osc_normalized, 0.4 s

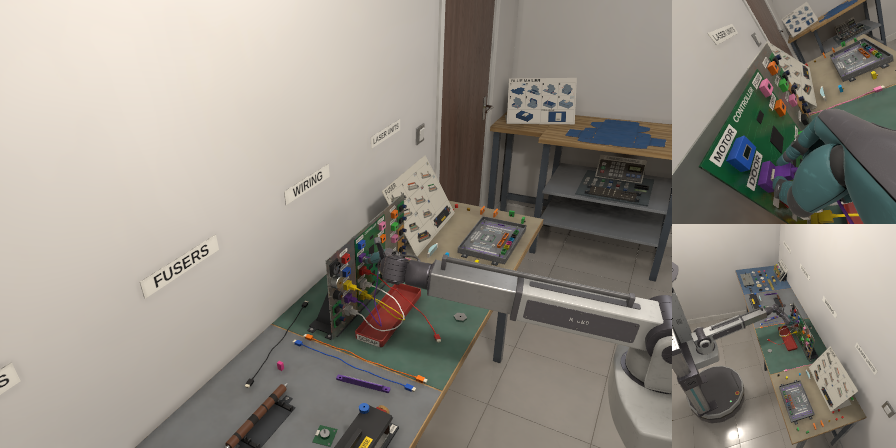R 863 -168 1071, 87 -29 -41, -38 -91 -16, 0, tips 11 39 120, 16 63 122, 7 33 70, -8 29 64, -17 31 57. Base. Camera 411 1176 1964, 34 -81 -47, -94 -35 -6

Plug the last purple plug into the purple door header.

[0.009, -0.003, 0.004, 0.061, 0.053, 0.010, 1.00, 0.000, 0.000, 0.000, 0.000, 0.000, 0.000, 0.000, 0.000, 0.000, 0.000, 0.000, 0.000, 0.000, 0.000, 0.000, 0.000, 0.000, 0.000]
